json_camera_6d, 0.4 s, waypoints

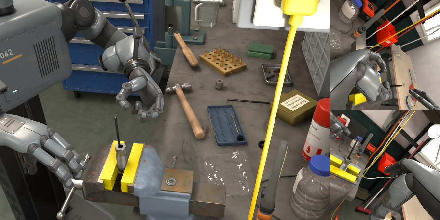R -209 110 656, 32 81 48, 89 -8 -46, 96, tips 17 -13 122, 29 106 123, 6 107 125, -18 107 121. L -72 7 760, -44 60 -67, -83 -55 5, 11, tips 18 -28 108, 26 -65 109, 6 -44 75, -13 -40 66. Camera 728, 0 -80 -60
{"right": {"position": [-0.209, 0.110, 0.656], "rotation": [0.334, -0.575, 0.747, 0.885, -0.081, -0.458], "gripper": 0.096, "thumb": [0.017, -0.013, 0.122], "index": [0.029, 0.106, 0.123], "middle": [0.006, 0.107, 0.125], "ring": [-0.018, 0.107, 0.121]}, "left": {"position": [-0.072, 0.007, 0.760], "rotation": [0.335, -0.577, -0.745, -0.831, -0.553, 0.054], "gripper": 0.011, "thumb": [0.018, -0.028, 0.108], "index": [0.026, -0.065, 0.109], "middle": [0.006, -0.044, 0.075], "ring": [-0.013, -0.040, 0.066]}}

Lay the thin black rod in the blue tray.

{"right": {"position": [-0.209, 0.111, 0.656], "rotation": [0.334, -0.575, 0.747, 0.885, -0.081, -0.458], "gripper": 0.096, "thumb": [0.017, -0.013, 0.122], "index": [0.029, 0.106, 0.124], "middle": [0.006, 0.107, 0.125], "ring": [-0.018, 0.107, 0.121]}, "left": {"position": [-0.078, 0.020, 0.754], "rotation": [0.386, -0.608, -0.694, -0.819, -0.572, 0.046], "gripper": 0.011, "thumb": [0.018, -0.027, 0.108], "index": [0.025, -0.065, 0.109], "middle": [0.006, -0.044, 0.076], "ring": [-0.013, -0.040, 0.067]}}
